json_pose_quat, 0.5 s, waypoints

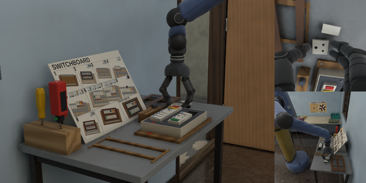R 723 -479 39, -1 0 -100, -100 -5 1, 53, tips 0 -38 177, 15 37 178, -15 37 178. Camera 136 995 467, 46 -86 -23, -88 -47 -2
{"arm": {"position": [0.723, -0.479, 0.039], "rotation": [0.001, 0.725, -0.689, -0.003], "gripper": 0.053, "thumb": [0.000, -0.038, 0.177], "index": [0.015, 0.037, 0.178], "middle": [-0.015, 0.037, 0.178]}}

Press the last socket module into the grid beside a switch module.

{"arm": {"rotation": [0.000, 0.724, -0.689, -0.003], "gripper": 0.041, "thumb": [0.000, -0.031, 0.177], "index": [0.015, 0.030, 0.178], "middle": [-0.015, 0.030, 0.178]}}
